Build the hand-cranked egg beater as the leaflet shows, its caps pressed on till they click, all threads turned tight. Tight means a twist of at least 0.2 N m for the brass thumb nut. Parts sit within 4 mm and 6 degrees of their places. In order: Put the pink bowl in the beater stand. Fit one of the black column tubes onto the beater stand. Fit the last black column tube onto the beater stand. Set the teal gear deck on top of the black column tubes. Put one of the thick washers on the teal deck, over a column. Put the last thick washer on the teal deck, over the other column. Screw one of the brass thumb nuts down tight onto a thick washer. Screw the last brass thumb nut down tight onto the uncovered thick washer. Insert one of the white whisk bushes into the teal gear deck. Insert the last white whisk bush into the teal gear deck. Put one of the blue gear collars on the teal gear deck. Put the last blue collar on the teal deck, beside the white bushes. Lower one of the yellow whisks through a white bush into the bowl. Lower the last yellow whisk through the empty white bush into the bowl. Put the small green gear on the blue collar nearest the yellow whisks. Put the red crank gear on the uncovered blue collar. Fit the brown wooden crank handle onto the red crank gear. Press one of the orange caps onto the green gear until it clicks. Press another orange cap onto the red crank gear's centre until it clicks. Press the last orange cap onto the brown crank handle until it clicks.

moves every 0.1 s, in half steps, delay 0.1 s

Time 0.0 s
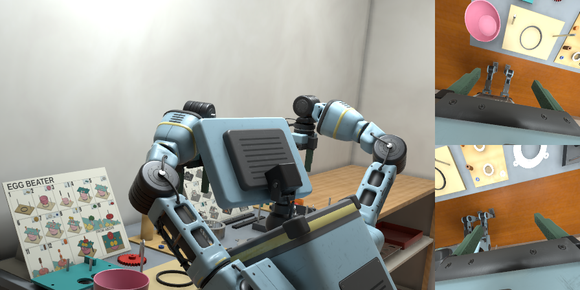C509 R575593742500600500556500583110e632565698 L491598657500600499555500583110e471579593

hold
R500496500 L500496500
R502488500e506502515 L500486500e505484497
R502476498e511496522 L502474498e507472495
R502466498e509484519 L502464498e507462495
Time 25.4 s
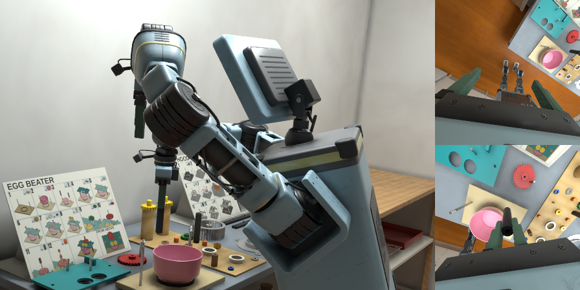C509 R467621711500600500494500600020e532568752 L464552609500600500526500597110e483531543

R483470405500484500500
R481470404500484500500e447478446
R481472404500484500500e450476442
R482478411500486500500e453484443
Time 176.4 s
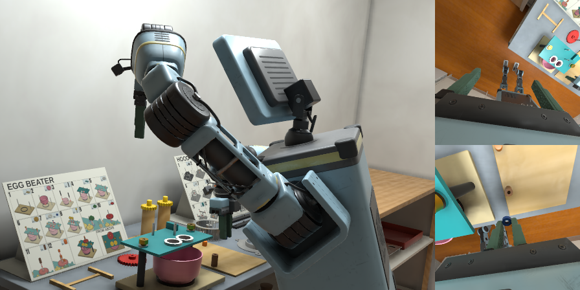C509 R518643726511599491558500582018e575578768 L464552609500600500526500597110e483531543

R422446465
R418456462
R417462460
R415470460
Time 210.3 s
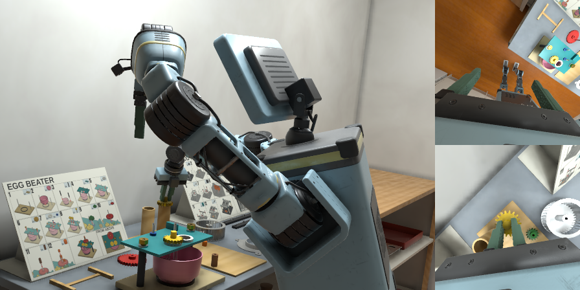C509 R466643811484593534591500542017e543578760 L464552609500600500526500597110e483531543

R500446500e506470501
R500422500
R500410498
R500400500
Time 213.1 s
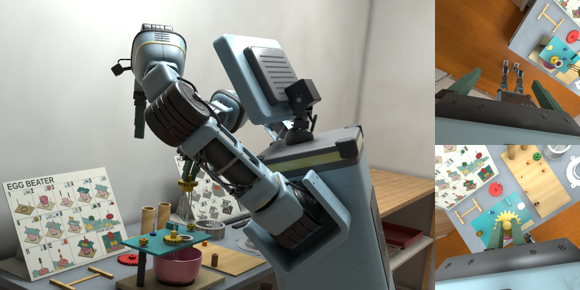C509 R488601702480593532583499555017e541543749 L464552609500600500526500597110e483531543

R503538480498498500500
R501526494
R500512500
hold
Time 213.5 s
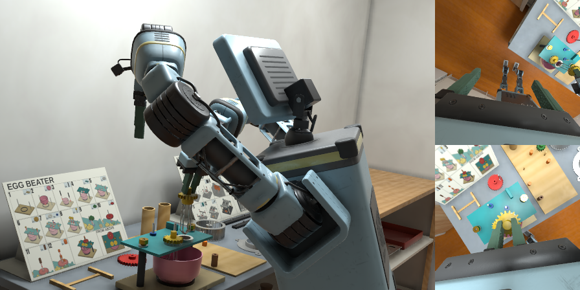C509 R488606700480593531583500556017e538545748 L464552609500600500526500597110e483531543

hold
R502528500
R502560502500502500500e487520504
R500584502e478530501
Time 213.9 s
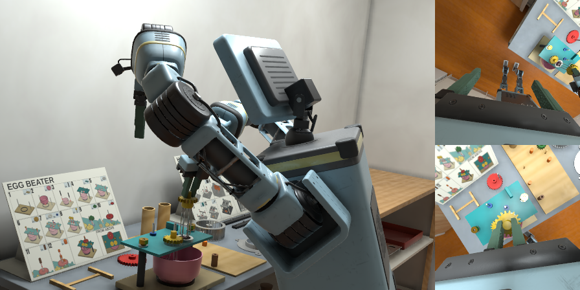C509 R488615700480593531583499555017e537547748 L464552609500600500526500597110e483531543

R500594500e473538502
R502580498e476536501
R500554498e482524499
R500532500
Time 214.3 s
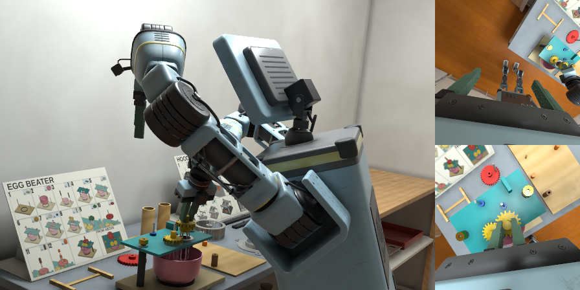C509 R488631700480593531583499555017e532555748 L464552609500600500526500597110e483531543

R500514500
hold
hold
R500500500
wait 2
R500504500
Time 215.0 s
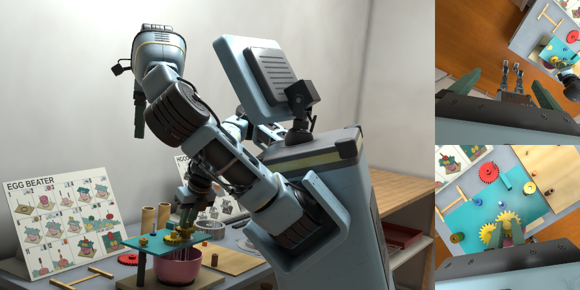C509 R488632700480593531583499555017e531556748 L464552609500600500526500597110e483531543

R500508500
R500510500
R500510500
R500512500
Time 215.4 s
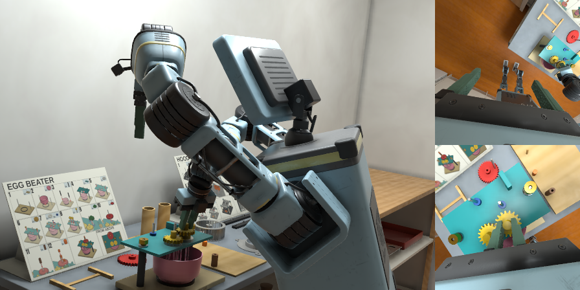C509 R488634700480593532583499555017e530557748 L464552609500600500526500597110e483531543

R500512500
R500510500
R500508500
R500506500
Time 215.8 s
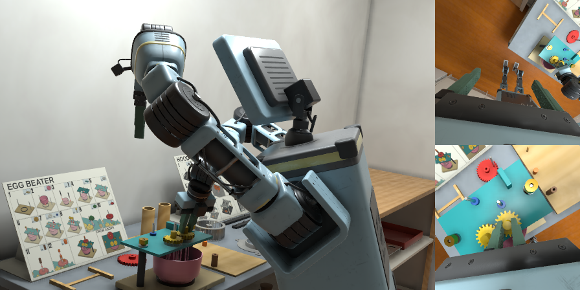C509 R488636700480593531583499555017e530558748 L464552609500600500526500597110e483531543

hold
hold
hold
R500502500500500500510
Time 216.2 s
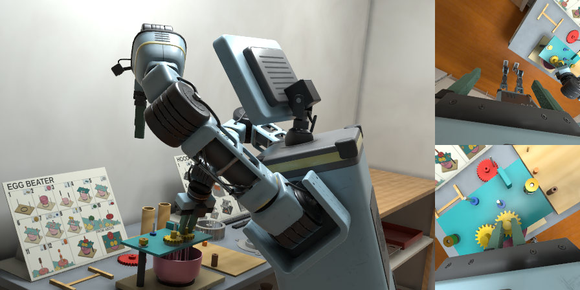C509 R488637700479593532583500555017e529558748 L464552609500600500526500597110e483531543

R500502500500500500508
hold
hold
R500486500
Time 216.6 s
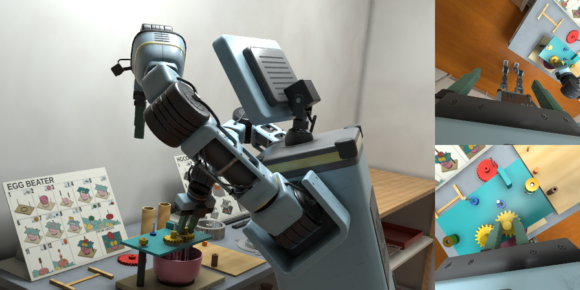C509 R488637700480593532583499555025e529558748 L464552609500600500526500597110e483531543

R500462500
R502450516498506498507
R502456545496520497500e543484526
R500474573492532497500e554498536
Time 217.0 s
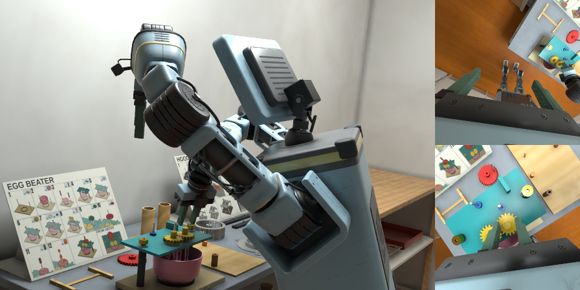C509 R489628705482593532587500549032e535555751 L464552609500600500526500597110e483531543

R501498591491540495500e559516543
R502516599491546495500e555528542
R502522601490546497500e554530536
R500524599490544499500e552532532
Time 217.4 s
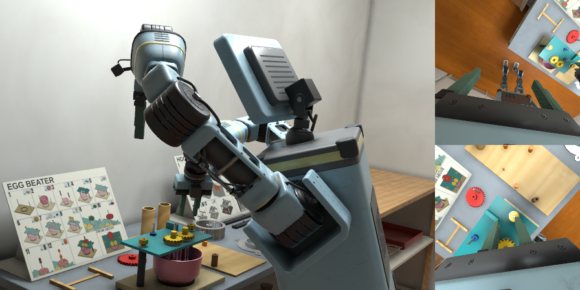C509 R489630725495596528598499519032e548560759 L464553609500600500526500597110e483531543

R501528597490544499500e547530527
R501532597492544501500e538526519
R499532595492544501500
R499534593490544501500
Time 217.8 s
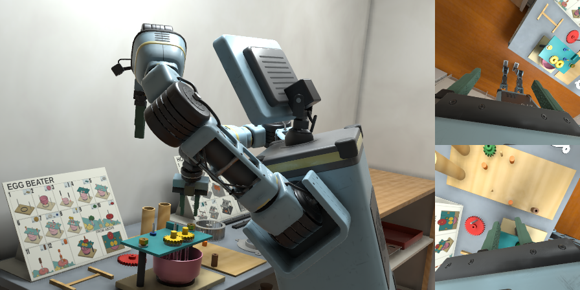C509 R490637747504598520599499485032e557566764 L464552609500600500526500597110e483531543

R499536595490544503500
R499536595491544505500
R497536592493544505500e508514503
R495538592493542505500
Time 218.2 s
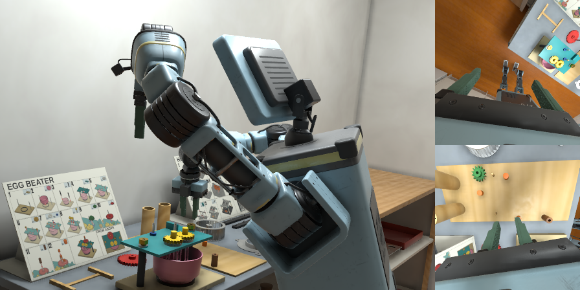C509 R490645768507599511588499452032e561572766 L464552609500600500526500597110e483531543

R495540592491542505500
R497546592493542505500
R495542592495542509500
R496542586495538509500
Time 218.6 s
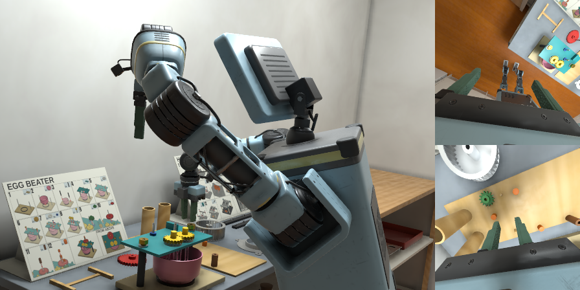C509 R490655791503600502565499424032e557577765 L464552609500600500526500597110e483530543

R495542578495534507500
R494538558497528506500
R495534536499516504500
R498526516500506502500e484510496
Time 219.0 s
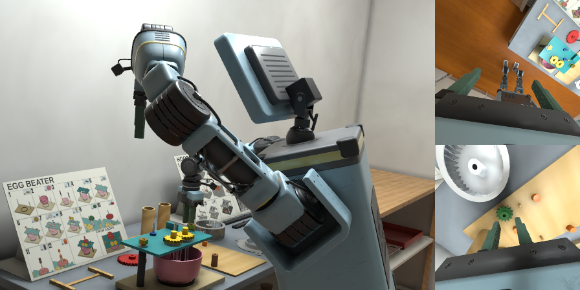C509 R489662802500600499551499414032e551584763 L464552609500600500526500597110e483530543

R499514504
R500504500
hold
hold
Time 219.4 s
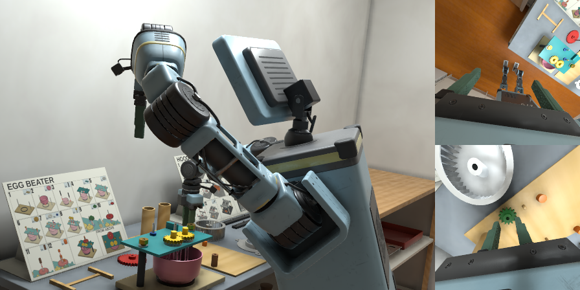C509 R489664802500600499551500414032e550584763 L464552609500600500526500597110e483531543

R500502500
hold
R500510500
R500526500
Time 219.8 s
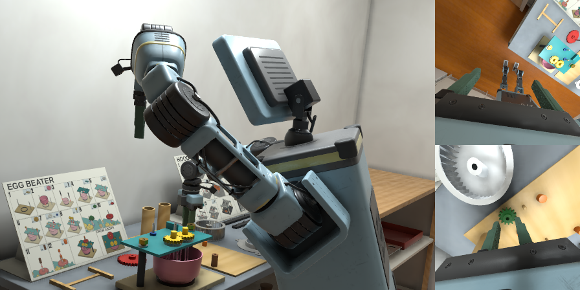C509 R489665802500600499551500414032e550584763 L464552609500600500526500597110e483531543

R500534498
R500528498
R498518500
R500512500
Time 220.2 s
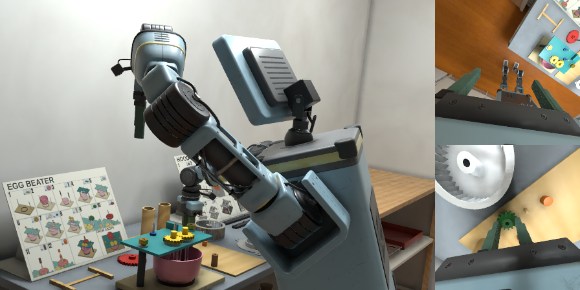C509 R489671802500600499551500414032e548588762 L464552609500600500526500597110e483531543

R500506500
hold
hold
R500500500500500500468
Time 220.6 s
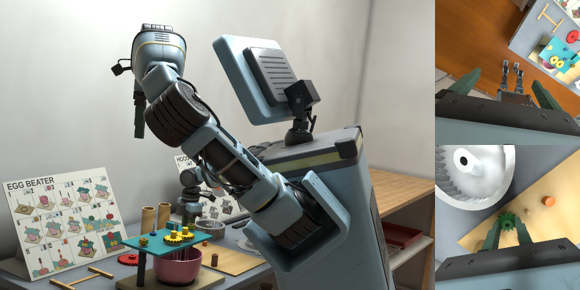C509 R489672802500600499551500414032e548588762 L464552609500600500526500597110e483531543

hold
hold
hold
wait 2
R500480488500494500500
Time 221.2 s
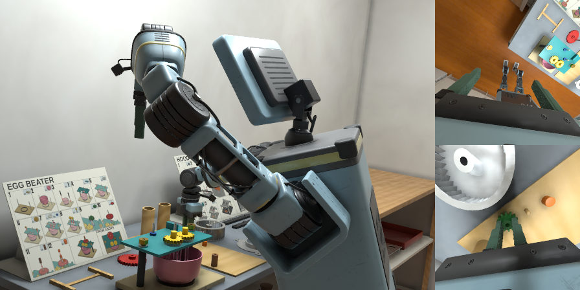C509 R489672802500600499551500414020e548588762 L464552609500600500526500597110e483531543

R498458473500488500500
R496446453500482500500
R497448435500474500500
R494448424500468500500e531462508
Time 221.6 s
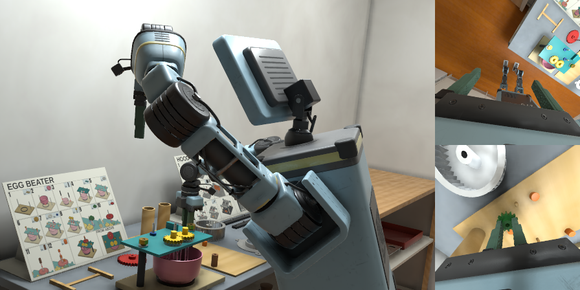C509 R488662792500600500562500422020e555581765 L464552609500600500526500597110e483531543

R493448418498466500500
R494450416498466498500
R496456417500466498500
R493454418500466500500
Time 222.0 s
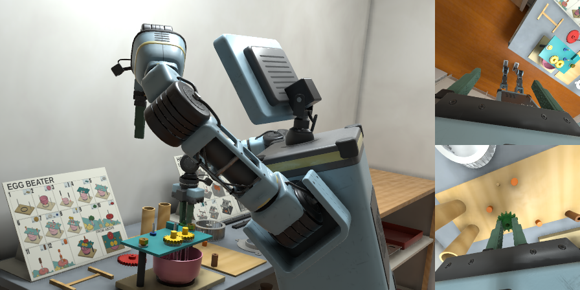C509 R486651774500600500581500441020e560575766 L464552609500600500526500597110e483531543

R495456419498466500500e502476498
R496458417498466500500
R494460416500464500500
R494460416500464500500
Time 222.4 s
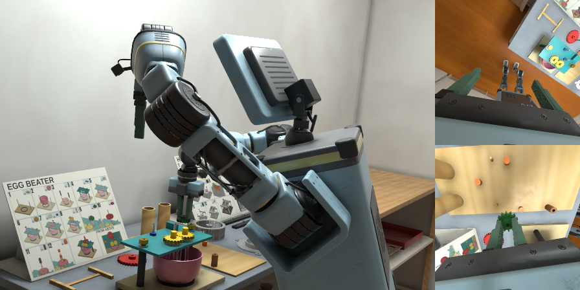C509 R485641756500600500593500464020e559571765 L464552609500600500526500597110e483531543

R494462416498466498500
R493464418498466498500
R493464418500466500500e472472486
R495464419500466500500
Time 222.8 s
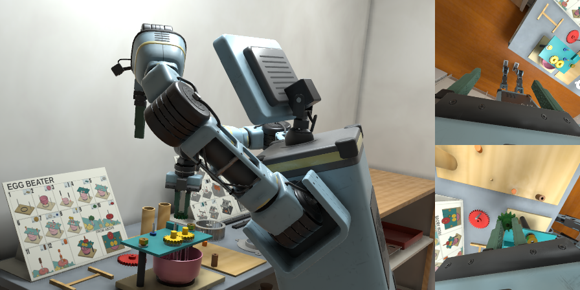C509 R483633737500600500600500490020e554566763 L464552609500600500526500597110e483531543

R496466417500466500500
R494470416498466500500
R493474418498466500500
R494482424500468500500
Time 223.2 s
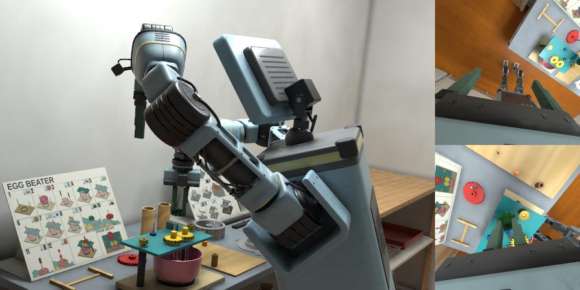C509 R481626717500600500598500520020e546562759 L464552609500600500526500597110e483531543

R495490433500472500500e463484477
R496504453500480500500e472490482
R499518476500490500500e485500492
R501518492
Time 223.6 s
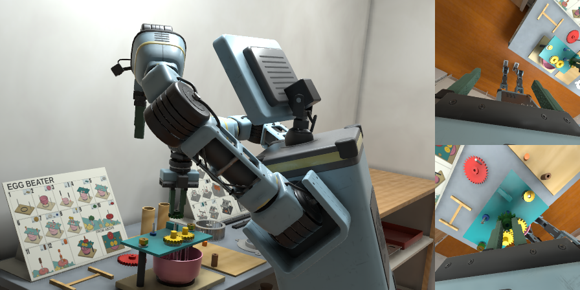C509 R481627709500600501595500532020e540560755 L464552609500600500526500597110e483531543

R500508500
R500502500498500500500
hold
hold
